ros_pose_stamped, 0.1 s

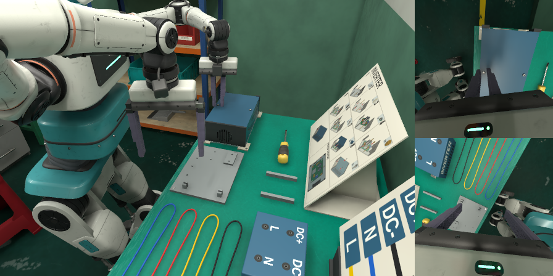R 328 -186 189, 0 0 -100, -100 -7 0, 128. L 409 238 96, 0 0 -100, 100 -2 0, 18. Base. Camera 474 -690 579, -10 82 -57, 99 10 -3
right_pose: {position: {x: 0.3283, y: -0.1855, z: 0.1889}, orientation: {x: -0.732, y: 0.681, z: 0.000, w: 0.002}}
right_gripper: {position: 0.1280}
left_pose: {position: {x: 0.4089, y: 0.2376, z: 0.0955}, orientation: {x: -0.715, y: -0.699, z: 0.001, w: 0.001}}
left_gripper: {position: 0.0179}
base: {forward: 0.0000, left: 0.0000, turn_left: 0.000}

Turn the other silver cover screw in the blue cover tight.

right_pose: {position: {x: 0.3281, y: -0.1857, z: 0.1886}, orientation: {x: -0.732, y: 0.681, z: 0.001, w: 0.001}}
left_pose: {position: {x: 0.4092, y: 0.2366, z: 0.0955}, orientation: {x: -0.635, y: -0.772, z: 0.001, w: 0.001}}
left_gripper: {position: 0.0000}
